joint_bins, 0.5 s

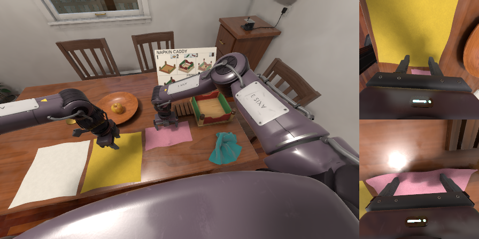R joints 91 1 -128 70 -54 13 -16, 514 -15 16, 0 0 -100, -1 -100 0, 110. L joints 105 52 -124 114 -67 0 58, 422 241 111, 0 0 -100, 100 -1 0, 50. Torso joints 717. Base. Head -12 56. Camera 126 -13 666, 54 -12 -83, -21 -98 0

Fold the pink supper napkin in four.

126 127 127 125 129 128 127 255 128 128 128 128 128 128 128 117 128 128 128 128 128 128
